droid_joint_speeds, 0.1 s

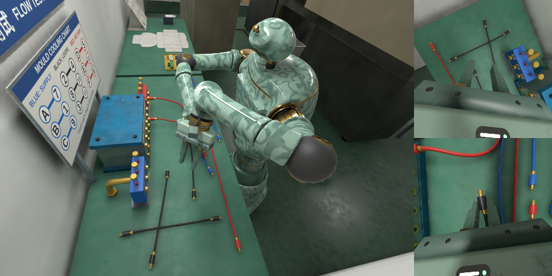R joints 101 3 -106 99 -138 126 -51, 411 -42 86, 9 -45 -89, -98 -21 0, 17. L joints 149 52 -122 124 -125 115 -104, 445 305 296, 29 37 -88, 78 -62 0, 34. Torso joints 292. Base. Camera 493 646 790, -19 -65 -74, -98 19 9

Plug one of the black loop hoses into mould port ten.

[0.31, 0.70, -0.15, 0.84, -0.11, -0.19, -0.37, 1.00, -0.01, 0.01, -0.01, 0.00, -0.01, -0.01, 0.00, 0.70, 0.002, 0.000, 0.000, 0.00]
